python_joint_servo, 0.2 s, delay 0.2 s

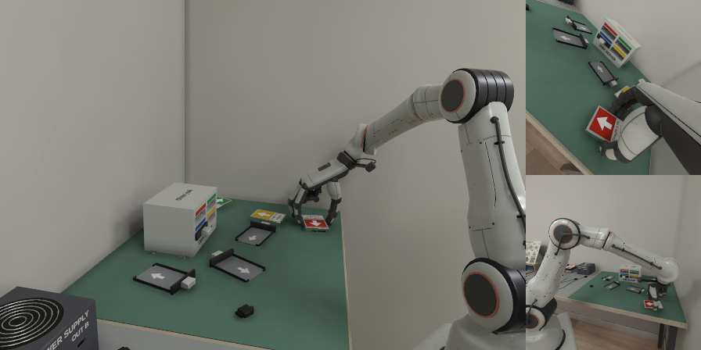R joints 27 22 95 23 71 -120, 625 -134 821, 3 -1 -100, 62 78 1, 66, tips 22 22 176, 33 110 178, 9 110 178, -14 58 90, -30 56 82. Torso joints 330. Base. Camera -85 690 1251, 73 -62 -27, -63 -77 6
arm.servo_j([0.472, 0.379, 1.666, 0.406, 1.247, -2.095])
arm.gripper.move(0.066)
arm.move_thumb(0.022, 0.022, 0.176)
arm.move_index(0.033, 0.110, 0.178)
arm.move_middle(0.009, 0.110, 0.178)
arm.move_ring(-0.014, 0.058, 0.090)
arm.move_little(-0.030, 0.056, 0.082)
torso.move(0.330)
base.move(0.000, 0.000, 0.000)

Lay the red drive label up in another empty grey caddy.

arm.servo_j([0.437, 0.309, 1.653, 0.391, 1.261, -1.977])
arm.gripper.move(0.050)
arm.move_thumb(0.022, 0.035, 0.175)
arm.move_index(0.033, 0.104, 0.178)
arm.move_middle(0.009, 0.103, 0.177)
arm.move_ring(-0.014, 0.059, 0.084)
arm.move_little(-0.030, 0.057, 0.076)
